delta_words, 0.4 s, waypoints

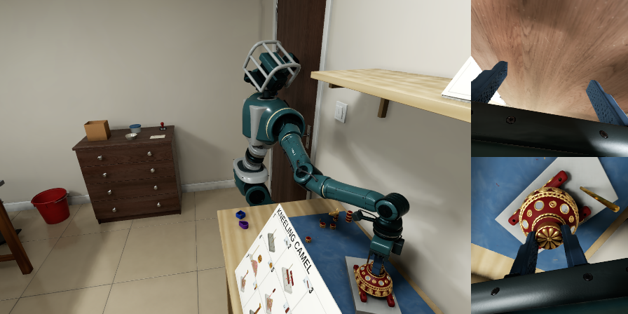R 403 613 553, 2 100 -1, 64 0 77, 32. L 243 325 1813, 77 55 32, 37 3 -93, 110. Base. Camera 733, -1 41 91, 100 3 0

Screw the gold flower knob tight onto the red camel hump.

R left 1 tipaway 0 open 11 L right 0 B500500500
